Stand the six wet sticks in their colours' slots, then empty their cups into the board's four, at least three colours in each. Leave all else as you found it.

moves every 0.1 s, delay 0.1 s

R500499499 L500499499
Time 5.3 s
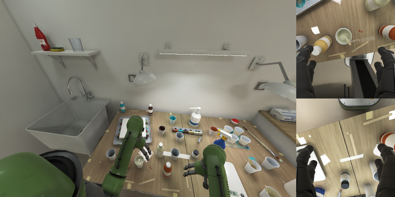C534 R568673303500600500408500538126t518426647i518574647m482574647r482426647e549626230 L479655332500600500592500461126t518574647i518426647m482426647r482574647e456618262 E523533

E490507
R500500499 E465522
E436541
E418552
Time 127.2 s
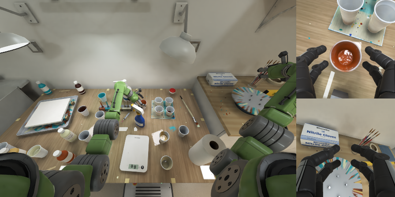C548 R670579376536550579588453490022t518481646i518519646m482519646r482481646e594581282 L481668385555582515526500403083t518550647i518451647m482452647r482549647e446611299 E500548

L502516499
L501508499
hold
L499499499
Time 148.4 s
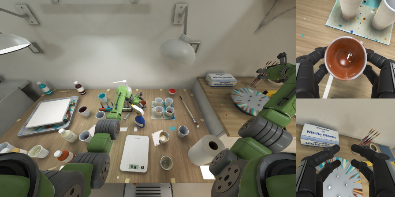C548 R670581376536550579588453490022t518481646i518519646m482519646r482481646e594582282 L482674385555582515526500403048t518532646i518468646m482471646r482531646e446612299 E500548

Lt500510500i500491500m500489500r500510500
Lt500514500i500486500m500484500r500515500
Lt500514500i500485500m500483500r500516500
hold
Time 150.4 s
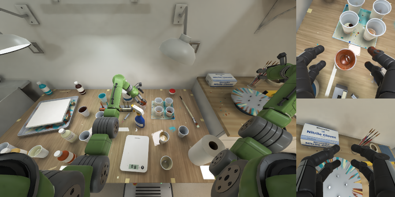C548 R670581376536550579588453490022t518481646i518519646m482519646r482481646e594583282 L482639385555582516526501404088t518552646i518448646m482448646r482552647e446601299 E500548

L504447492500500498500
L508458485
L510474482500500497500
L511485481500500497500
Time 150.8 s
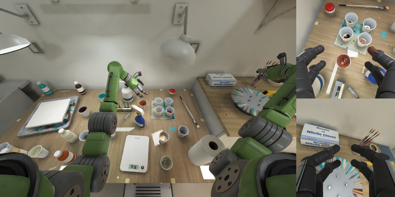C548 R670581376536550579588453490022t518481646i518519646m482519646r482481646e594582282 L485622382557581516527501404088t518552646i518448646m482448646r482552647e447594297 E500548

L514492475500501496500
L518493469501501495500
L519496465501500495500
L518498464501500495500
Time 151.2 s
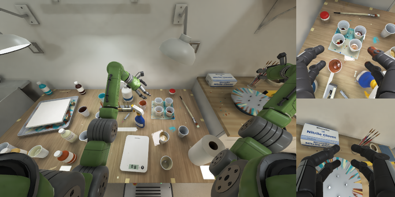C548 R670581376536550579588453490022t518481646i518519646m482519646r482481646e594582282 L492618371561577518527501404088t518552646i518448646m482448646r482552647e448599286 E500548

L516500466501501495500
L514501469501501495500
L512501472500501496500
L511500473500501496500
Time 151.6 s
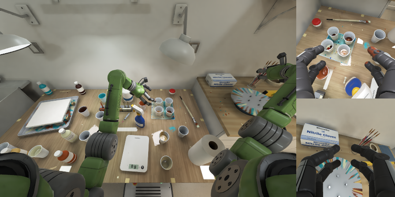C548 R670581377536550579588453490022t518481646i518519646m482519646r482481646e594582282 L500618356567572519527501404088t518552646i518448646m482448646r482552647e449605274 E500548

L511500471501500496500
L511500469501500496500
L510500471500501497500
L509500474500501497500
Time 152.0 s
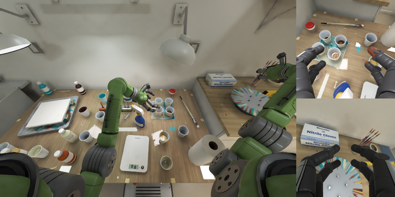C548 R670581377536550579588453490022t518481646i518519646m482519646r482481646e594582282 L505618344570569520527501404088t518552646i518448646m482448646r482552647e449609263 E500548

L509500472501501496500
L510501469501501496500
L508500471500500496500
L506500475500500497500
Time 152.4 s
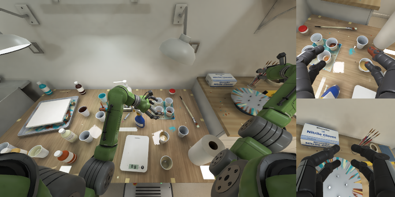C548 R669581377536550579588453490022t518481646i518519646m482519646r482481646e594582282 L509618332574564521527500404088t518552646i518448646m482448646r482552647e448612251 E500548

L507503473501501497500
L508506468501501496500
L507507469500500496500
L506508473500500496500
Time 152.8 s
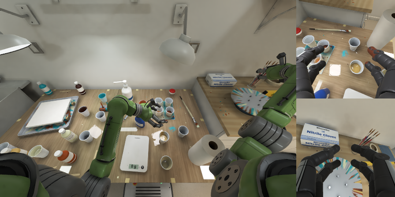C548 R669581377536550579588453490022t518481646i518519646m482519646r482481646e594582282 L512620321576561521527501404088t518552646i518448646m482448646r482552647e445615239 E500548

L505517475501501497500
L505527477501501497500
L503542485
L501552493
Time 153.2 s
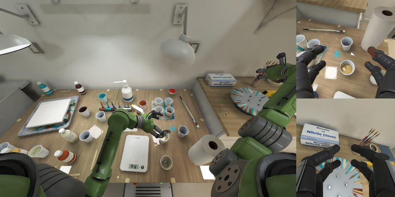C548 R669581377536550579588453490022t518481646i518519646m482519646r482481646e594582282 L515629311579557522526501404088t518552646i518448646m482448646r482552647e441619228 E500548

L499552498
L499545499
L499532499
L499520499
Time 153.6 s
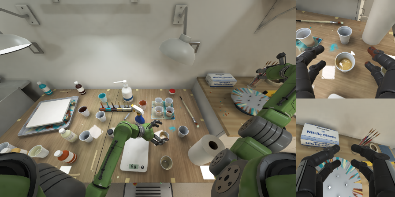C548 R670581377536550579588453490022t518481646i518519646m482519646r482481646e594582282 L515651310579557521526500403088t518552646i518448646m482448646r482552647e440624225 E500548

L499509499
hold
hold
hold
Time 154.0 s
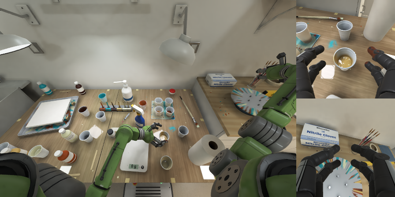C548 R670581377536550579588453490022t518481646i518519646m482519646r482481646e594582282 L515654310579557522526500403088t518552646i518448646m482448646r482552647e440625225 E500548

hold
hold
hold
hold
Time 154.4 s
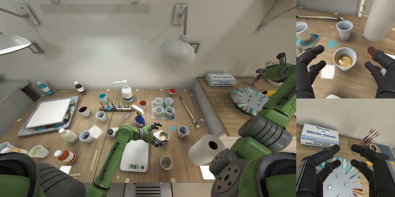C548 R670581377536550579588453490022t518481646i518519646m482519646r482481646e594582282 L515653310579557522526500403088t518552646i518448646m482448646r482552647e440625225 E500548

L504511501t500497500i500501500m500502500r500499500
L509522503t500493500i500507500m500508500r500493500
L509527503t500498500i500502500m500502500r500498500
L507527502t500497500i500505500m500505500r500495500
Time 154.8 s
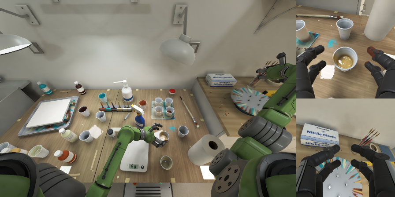C548 R670581377536550579588453490022t518481646i518519646m482519646r482481646e594582282 L519661312579557521526500403080t518548646i518452646m482453646r482548647e440627227 E500548

L504527501t500502500i500498500m500498500r500502500
L503525500
L502521500i500498500r500502500
L501516500
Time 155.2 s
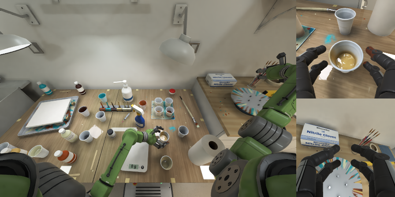C548 R670581377536550579588453490022t518481646i518519646m482519646r482481646e594582282 L520672312579557521526500403083t518549646i518451647m482451646r482549647e440630228 E500548

L501508500
L500503499
hold
hold
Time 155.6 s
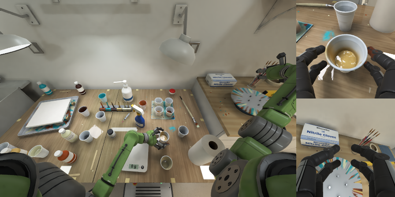C548 R669581377536550579588453490022t518481646i518519646m482519646r482481646e594582282 L521675312579557522526500403083t518550646i518451647m482451646r482549647e440630229 E500548

hold
L499499499
hold
hold
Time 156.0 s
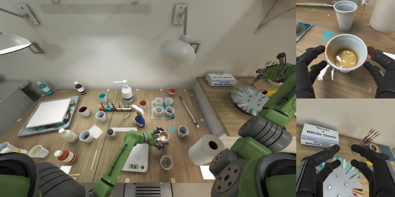C548 R670581377536550579588453490022t518481646i518519646m482519646r482481646e594582282 L521674312579557522526500403083t518550646i518451647m482451646r482549647e440630229 E500548

Lt500494500i500505500m500506500r500495500
Lt500488500i500511500m500511500r500489500
Lt500488500i500512500m500512500r500488500
Lt500491500i500512500m500512500r500488500
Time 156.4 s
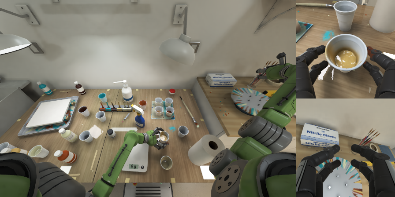C548 R669581377536550579588453490022t518481646i518519646m482519646r482481646e594582282 L521674312579557522526500403065t518540646i518459647m482459646r482541647e440630229 E500548

Lt500490500i500512500m500512500r500488500
Lt500489500i500512500m500512500r500488500
Lt500492500i500508500m500511500r500488500
Lt500498499i500505499m500502499r500498499
